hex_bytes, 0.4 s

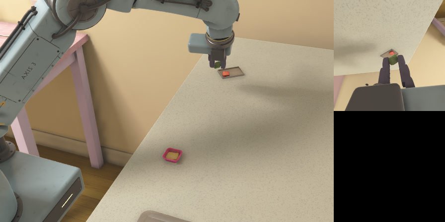R 114 544 956, 9 93 35, -97 0 26, 17. Base. Camera 634, -3 59 81, 100 5 0

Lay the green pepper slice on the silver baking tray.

505713A9D95A714B15C40800800800
